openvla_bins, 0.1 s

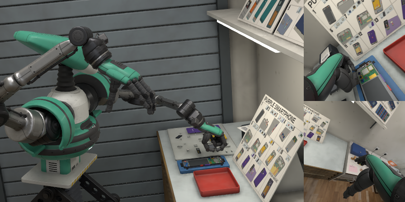R -56 18 1252, 9 96 27, 97 -1 -26, 96, tips 15 -12 123, 21 106 124, 4 106 125, -13 107 122, -28 104 102. L 261 210 1981, 10 96 27, -99 12 -5, 0, tips 18 -37 106, 19 -56 108, 6 -43 74, -10 -40 66, -21 -39 60. Base. Camera 1650, -9 -96 -27

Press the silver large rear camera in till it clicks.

128 128 128 128 128 128 255 128 128 128 128 128 128 128 128 128 128 128 128 128 128 128 128 128 128 128 128 128 0 128 127 128 128 129 128 128 128 128 128 128 128 128 128 128 128 128 128
